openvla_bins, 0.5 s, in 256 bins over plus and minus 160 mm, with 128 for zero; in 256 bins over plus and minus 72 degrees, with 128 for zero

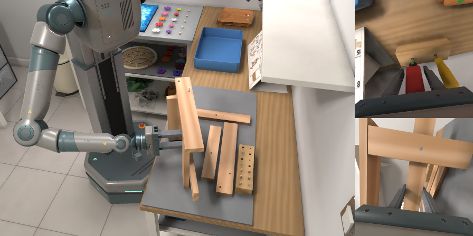R 46 79 1175, 100 -7 6, 1 71 71, 50. L 591 -585 1848, 54 71 46, 32 -67 67, 66. Base. Camera 1818, -1 -71 -71

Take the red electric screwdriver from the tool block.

128 128 128 128 128 128 79 128 118 119 128 128 128 62 128 128 128
